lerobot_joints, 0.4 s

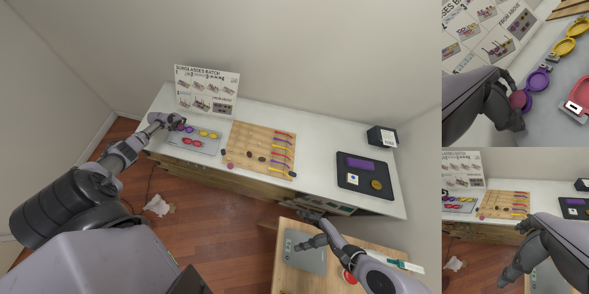R joints 9 31 117 -120 100 -158, 365 -174 1144, -43 37 -82, 90 28 -34, 96, tips 15 -12 123, 26 105 124, 5 106 125, -16 106 122, -40 102 103. L joints 2 42 55 64 -32 -27, 397 640 850, 0 0 -100, -99 -16 0, 21, tips 15 -22 108, 23 -71 110, 5 -44 64, -12 -42 57, -28 -40 51. Torso joints 716. Base. Head 46 65. Camera 202 43 1727, 29 30 -91, 71 -70 0
{"right_j1.pos": 8.7, "right_j2.pos": 30.9, "right_j3.pos": 117.4, "right_j4.pos": -119.8, "right_j5.pos": 100.3, "right_j6.pos": -158.5, "right_grip.pos": 100, "right_thumb_x.pos": 15.0, "right_thumb_y.pos": -12.1, "right_thumb_z.pos": 123.1, "right_index_x.pos": 25.9, "right_index_y.pos": 105.4, "right_index_z.pos": 124.4, "right_middle_x.pos": 5.0, "right_middle_y.pos": 106.3, "right_middle_z.pos": 125.3, "right_ring_x.pos": -16.1, "right_ring_y.pos": 106.2, "right_ring_z.pos": 121.7, "right_little_x.pos": -39.7, "right_little_y.pos": 102.0, "right_little_z.pos": 103.2, "left_j1.pos": 2.2, "left_j2.pos": 41.7, "left_j3.pos": 55.2, "left_j4.pos": 63.5, "left_j5.pos": -31.8, "left_j6.pos": -26.8, "left_grip.pos": 22, "left_thumb_x.pos": 15.1, "left_thumb_y.pos": -21.5, "left_thumb_z.pos": 108.4, "left_index_x.pos": 23.1, "left_index_y.pos": -71.3, "left_index_z.pos": 109.5, "left_middle_x.pos": 5.0, "left_middle_y.pos": -44.2, "left_middle_z.pos": 64.0, "left_ring_x.pos": -11.7, "left_ring_y.pos": -42.1, "left_ring_z.pos": 56.6, "left_little_x.pos": -27.7, "left_little_y.pos": -39.8, "left_little_z.pos": 51.4, "t1.pos": 716.3, "forward.pos": 0.0, "left.pos": 0.0, "turn_left.pos": 0.0, "pan.pos": 45.5, "tilt.pos": 65.1}

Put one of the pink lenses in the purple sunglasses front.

{"right_j1.pos": 8.7, "right_j2.pos": 30.9, "right_j3.pos": 117.3, "right_j4.pos": -119.8, "right_j5.pos": 100.3, "right_j6.pos": -158.5, "right_grip.pos": 100, "right_thumb_x.pos": 15.0, "right_thumb_y.pos": -12.0, "right_thumb_z.pos": 123.1, "right_index_x.pos": 25.9, "right_index_y.pos": 105.4, "right_index_z.pos": 124.4, "right_middle_x.pos": 5.0, "right_middle_y.pos": 106.3, "right_middle_z.pos": 125.3, "right_ring_x.pos": -16.1, "right_ring_y.pos": 106.2, "right_ring_z.pos": 121.8, "right_little_x.pos": -39.7, "right_little_y.pos": 102.0, "right_little_z.pos": 103.2, "left_j1.pos": 4.4, "left_j2.pos": 41.8, "left_j3.pos": 51.7, "left_j4.pos": 68.6, "left_j5.pos": -33.2, "left_j6.pos": -31.6, "left_grip.pos": 7, "left_thumb_x.pos": 16.3, "left_thumb_y.pos": -26.2, "left_thumb_z.pos": 107.2, "left_index_x.pos": 23.1, "left_index_y.pos": -67.1, "left_index_z.pos": 108.3, "left_middle_x.pos": 5.0, "left_middle_y.pos": -44.2, "left_middle_z.pos": 63.9, "left_ring_x.pos": -11.5, "left_ring_y.pos": -42.2, "left_ring_z.pos": 57.3, "left_little_x.pos": -27.4, "left_little_y.pos": -39.9, "left_little_z.pos": 51.3, "t1.pos": 716.3, "forward.pos": 0.2, "left.pos": 0.0, "turn_left.pos": 0.0, "pan.pos": 45.5, "tilt.pos": 65.1}
